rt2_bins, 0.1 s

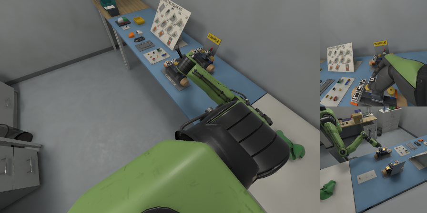R 523 -454 202, 75 -3 -66, -1 -100 3, 8, tips 16 31 124, 15 63 125, 7 45 63, -10 43 56. Base. Camera 104 -35 644, 40 -26 -88, -54 -84 0

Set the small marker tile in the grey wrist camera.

0 128 127 121 128 128 128 255 128 128 128 128 128 128 128 128 128 128 128 128 128 128 128
